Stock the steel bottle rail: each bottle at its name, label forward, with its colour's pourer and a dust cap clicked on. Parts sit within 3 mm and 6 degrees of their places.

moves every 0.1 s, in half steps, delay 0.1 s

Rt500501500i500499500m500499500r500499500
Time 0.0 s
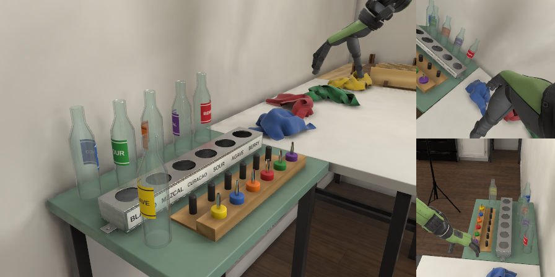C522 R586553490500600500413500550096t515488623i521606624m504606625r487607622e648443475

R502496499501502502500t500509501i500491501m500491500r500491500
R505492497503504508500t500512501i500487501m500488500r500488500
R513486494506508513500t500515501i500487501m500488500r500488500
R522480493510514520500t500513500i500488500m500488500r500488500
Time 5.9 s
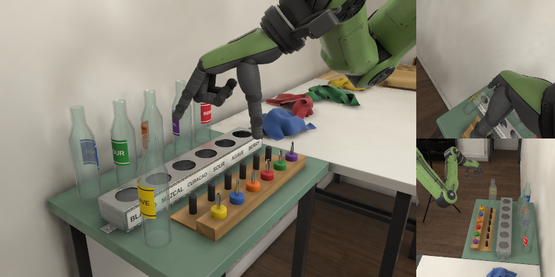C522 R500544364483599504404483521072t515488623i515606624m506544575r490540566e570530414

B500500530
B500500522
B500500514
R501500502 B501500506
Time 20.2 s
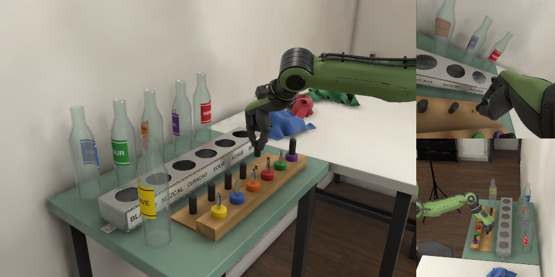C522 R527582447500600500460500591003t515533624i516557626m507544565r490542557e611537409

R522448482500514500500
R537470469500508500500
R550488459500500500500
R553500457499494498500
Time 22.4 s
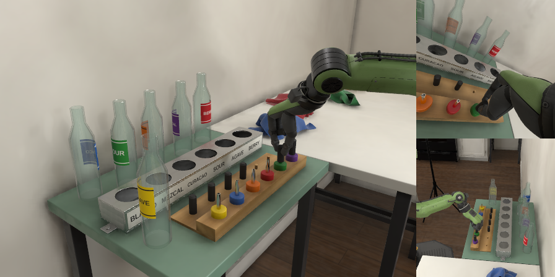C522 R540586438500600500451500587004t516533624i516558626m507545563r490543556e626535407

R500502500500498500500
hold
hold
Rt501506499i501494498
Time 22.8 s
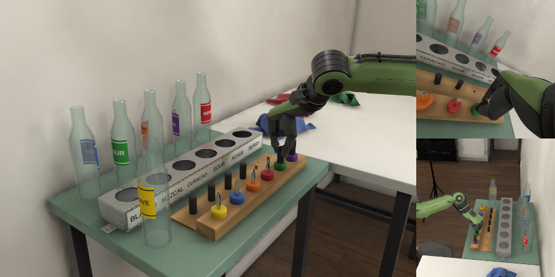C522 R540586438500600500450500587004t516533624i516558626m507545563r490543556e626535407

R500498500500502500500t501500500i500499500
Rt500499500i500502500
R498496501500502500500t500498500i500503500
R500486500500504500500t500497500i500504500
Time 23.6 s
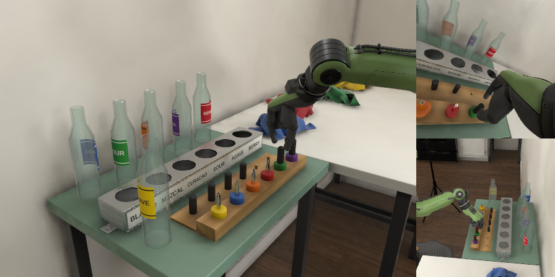C522 R539578438500600500457500590024t515520624i515573625m507544567r490542560e624534408

R446492496500488500500m499500506r500499505
R427512494500476500500m500500505r500499504
R418524493500470500500r500499503
R430538494500474500500m500500501
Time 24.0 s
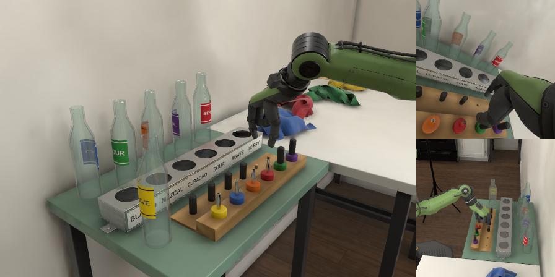C522 R524580436500600500445500583026t515519624i515575625m506544573r490541565e611540403

R453546497500480500500
R477542498501486502500
R493530500501492502500
R502516499
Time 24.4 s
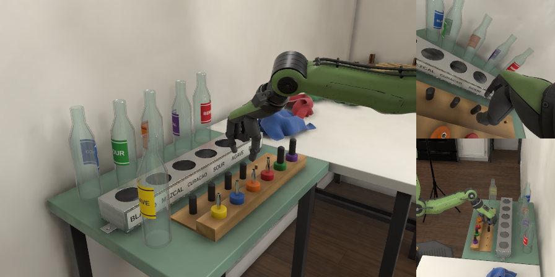C522 R518588436500600500436500577026t515519624i515575625m506543574r490540566e606542400

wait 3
R500500500
hold
hold
R499512498500498500500t500508500i500493500
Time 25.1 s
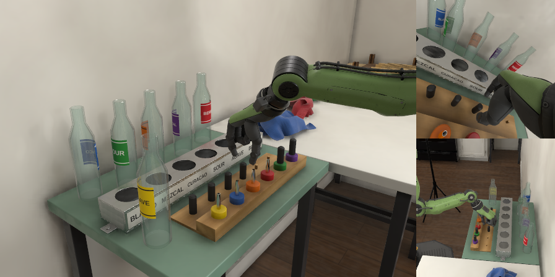C522 R518589436500600500436500577026t515519624i515575625m506543574r490540566e606542399

R500526500500496500500t500512500i500489500
R500532500500496500500t500512500i500489500
R500530500500496500500t500511500i500489500
R500518500t500501500i500498500
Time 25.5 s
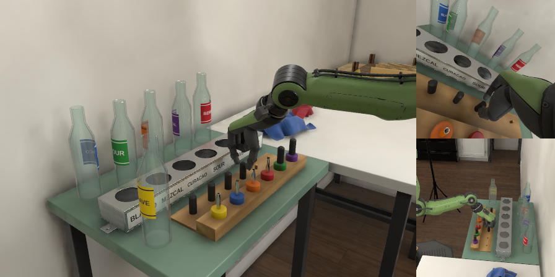C522 R518595436500600500433500575006t515532624i515562625m506543574r490540566e606543398

Rt501506498i501494498m500500499r500500499
Rt501511496i502490496m500500497r500500497
Rt501513496i502488496
Rt501511497m500500497r500500497
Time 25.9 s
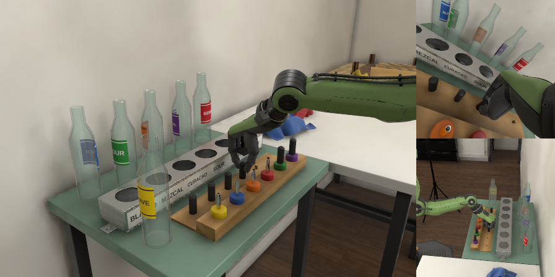C522 R518595436500600500433500574002t515535624i516560624m506544571r490540563e606543398

Ri501489497m500500497r500500497
Rm500500497
Rm500500497r500500497
hold
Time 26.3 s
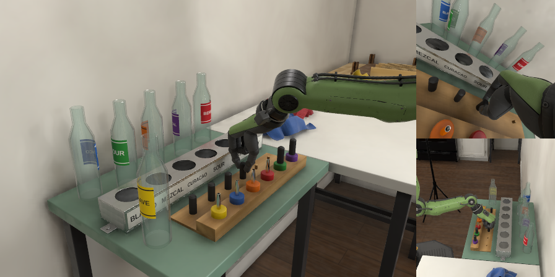C522 R518595436500600500433500574002t515534624i516559625m506544568r490540560e606543398

Rm500500497r500501497
hold
R499490498m500500497r500501498
R499474498500504500500
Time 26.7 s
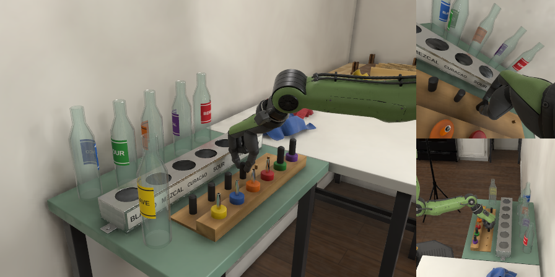C522 R518595436500600500433500574003t515534624i516559625m506544565r490542557e606543398

R500452500500508500500
R500432500500510500500m500501499r500501499
R503424498500512500500
R509430492500512500500
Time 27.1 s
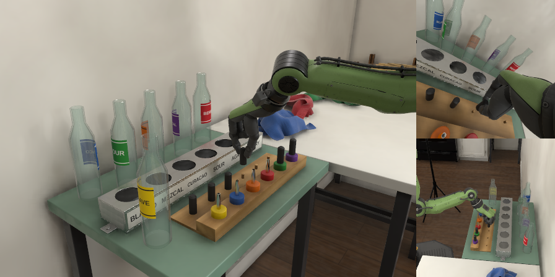C522 R518582436500600500439500579003t515534624i516559625m507545563r490543556e606541401

R522450482
R537472469
R550488459499496498500
R551498456499492498500
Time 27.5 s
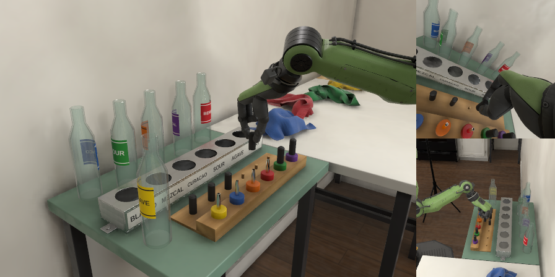C522 R525574430500600500440500580003t515534624i516559625m507545563r490543556e613540402

R536508468500492500500
R518516484500494500500
R505514492500496500500
hold
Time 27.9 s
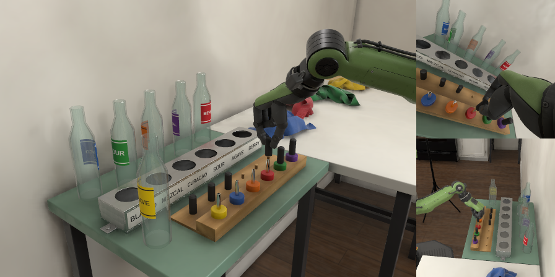C522 R531576426500600500436500577003t515534624i516559625m507545563r490543556e620540400

hold
hold
hold
R498512501500498500500
R497524499500494500500
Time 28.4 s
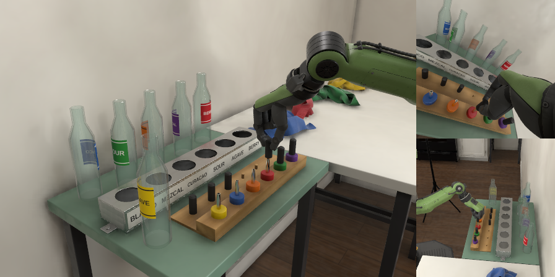C522 R530577425500600500436500577003t515534624i516559625m507545563r490543556e620540400

R499538498500492500500
R502542499500492500500
R502534499500492500500
R500518500
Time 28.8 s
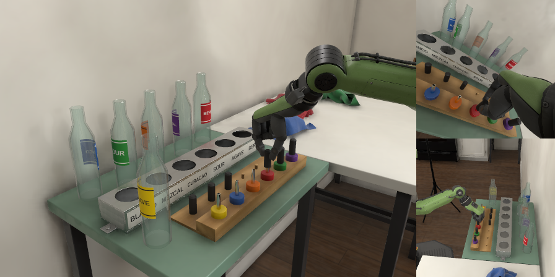C522 R530585425500600500432500573003t515534624i516559625m507545563r490543556e621541397

R500508500
hold
hold
R500500500
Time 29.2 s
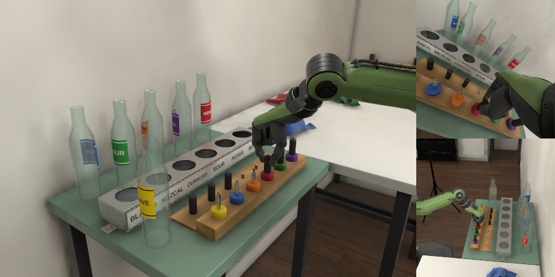C522 R530586425500600500431500572003t515534624i516559625m507545563r490543556e621541397

Rt501508498i501492498
Rt500503499i500497499
R500498500t500499500i500501500
Rt500498500i500502500
R500496500t500497500i500503500
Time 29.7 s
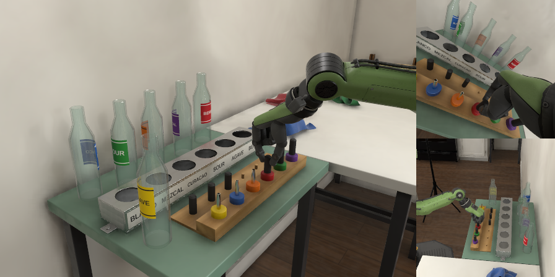C522 R530586425500600500431500572005t515533624i516561625m507545563r490543556e621541397

R500486500500502500500t500496500i499504500
R498474501500506500500t500488500i499512500m500498503r500498504
R493460500500508500500m500497505r500497506
R487454499500506500500i500508500m500499507r500498508
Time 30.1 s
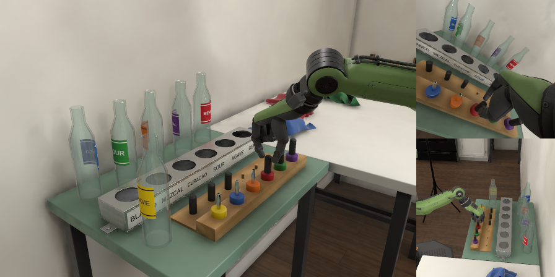C522 R530582425500600500433500574017t514524624i515569625m507544565r490541558e620540398

R467470497500500500500t500497500m500500506
R446492496500492500500m500501506r500500504
R426512495500484500500t501499500
R416524494500480500500
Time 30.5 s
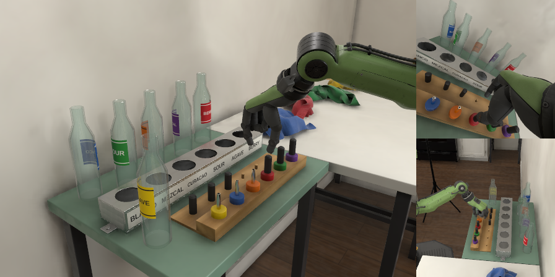C522 R522577425500600500431500573024t514519624i515574625m507543573r490540565e609543396

R429538495500482500500
R451546498500486500500
R477542498500490500500
R494530499
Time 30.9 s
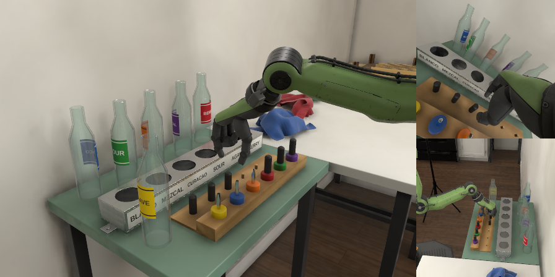C522 R509586424501600500423501564025t515519624i515575625m507543574r490540566e599545391

R500516500
hold
R500500500501500502500
hold
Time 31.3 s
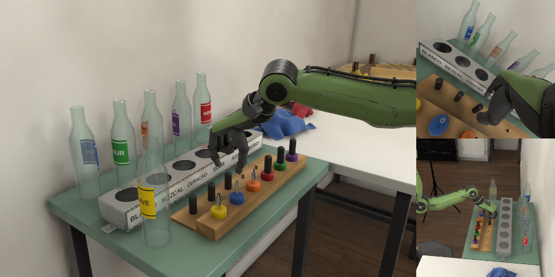C522 R508589424500600500422501563025t515519624i515575625m507543574r490540566e599545391

hold
hold
R500512500t500508500i500492500
R500526500500498500500t500511500i500489500
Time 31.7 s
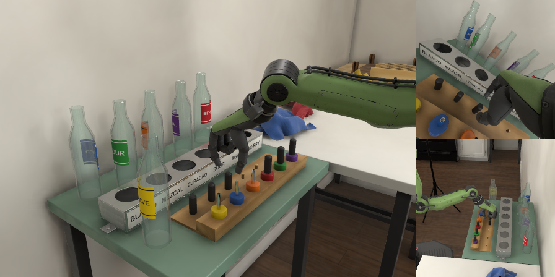C522 R508589424500600500422500563025t515519624i515574625m507543574r490540566e600545391

R500532500500496500500t500511500i501488500
R500528500t500510500i501489500
R500518500t500508500i501495500
Rt500499500i500497500
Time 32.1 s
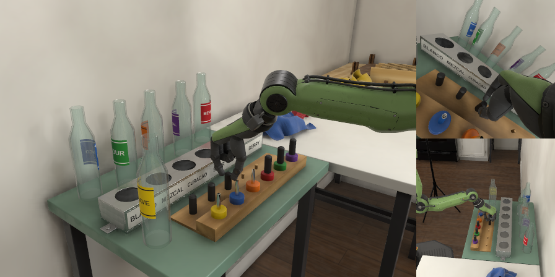C522 R508595424500600500421500561005t515532624i516560626m507543574r490540566e599546390

Rt500501499i500495499
Rt501506497i501490496m500500497r500501498
Rt501512496i502488495r500500497
Ri502490496m500500497r500500497
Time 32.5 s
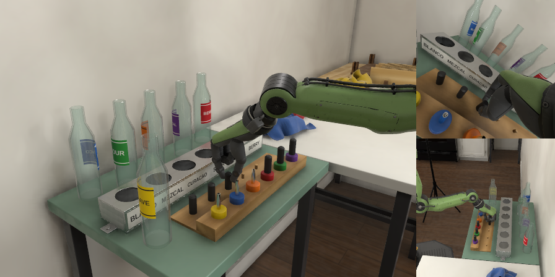C522 R508595424500600500421500561004t515532624i516558625m507544572r490540565e599546390

Rt501513497m500500497r500500497
Rt501510498i501492498m500500497r500500497
R500498500t500504499i500497499m500500497r500500497
R500490500m500500497r500501497
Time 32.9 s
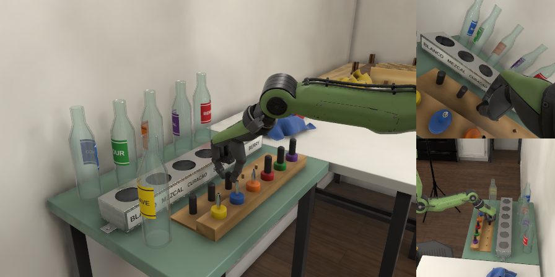C522 R508595424500600500421500561003t515533624i516559625m507544569r490540561e600546390

R500476500500502500500m500500497
R500452500500504500500t501505499r500502499
R500432500500506500500
R503424498500508500500
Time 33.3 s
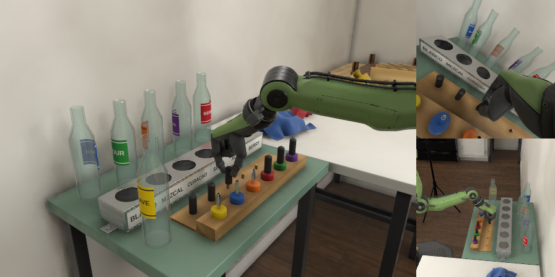C522 R509588424500600500422500563004t515532624i516559625m507544566r490542558e600545392

R507428493500506500500
R520448480i501495499
R536470468499498498500t500506498i501493498m500501500
R550490459499494498500t500505499i501495499
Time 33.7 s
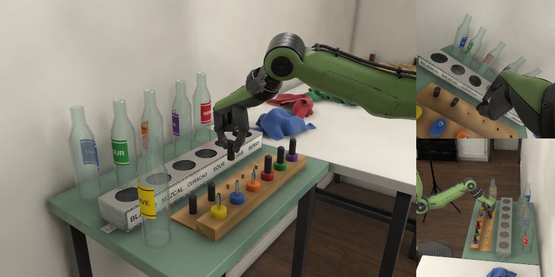C522 R512575421500600500424500565004t516532624i516559625m507544565r490542558e603545392

R553500457500492500500t500504499
R537510469500492500500
R518516484
R505512492
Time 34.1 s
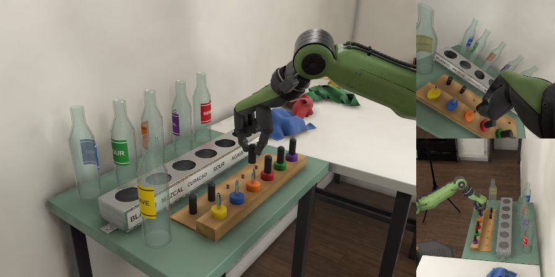C522 R521575414500600500421500562005t515532624i516559625m507545565r490542558e612545389

R500506496500498500500
hold
hold
hold
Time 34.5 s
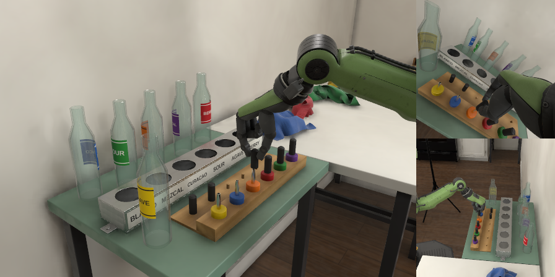C522 R521577414500600500420500561005t515532624i516559625m507545565r490542558e612545389

hold
R497502499
R496504500
R498510501
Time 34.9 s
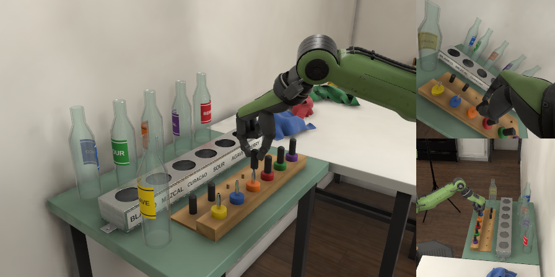C522 R521577414500600500420500561005t515532624i516559625m507545565r490542558e612545388

R500520500500498500500
R500534500500496500500
R500540500500496500500
R502532499500496500500
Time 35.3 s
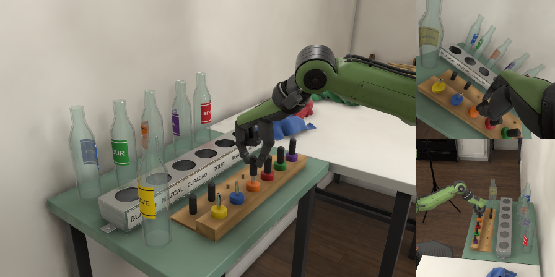C522 R521583414500600500419500559005t515532624i516559625m507545565r490542558e613545387

R502518499
R500508500
hold
hold
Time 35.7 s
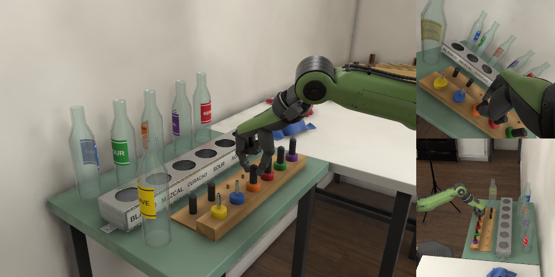C522 R521586414500600500419500558005t515532624i516559625m507545565r490542558e613546387

R500498500t501503499i500497499
Rt500501500i500499500
R500498500t500499500i500501500
R500494500t500498500i500502500
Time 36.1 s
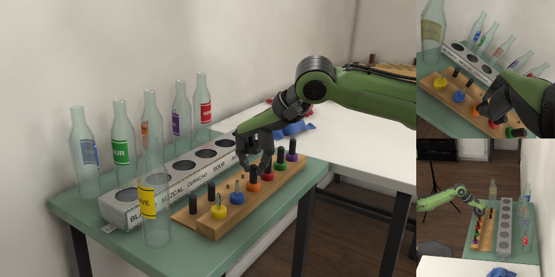C522 R521585414500600500419500558006t515531624i516560626m507545565r490542558e613546387

R500486500t500497500i500503500
R499476498500502500500t500496500i500504500
R494462499500504500500t500488500i500513500m500499503r500499503
R486456500t500490500i499512500m500499505r500499505
